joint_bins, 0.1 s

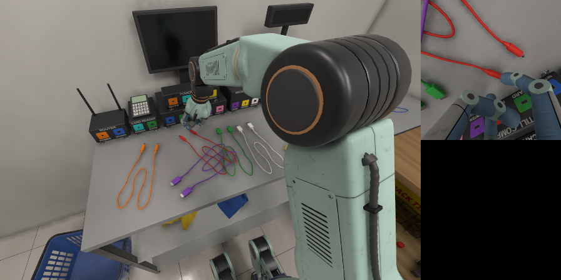R joints -4 15 85 5 54 -27, 574 63 42, 19 11 -98, 86 47 22, 36, tips 0 28 102, 21 12 147, -21 12 147. Torso joints 48. Base. Head -21 47. Camera 90 182 490, 64 -24 -73, -35 -94 0

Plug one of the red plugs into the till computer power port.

128 128 129 128 127 127 64 128 128 128 128 128 128 128 128 128 128 128 128 128 128 128
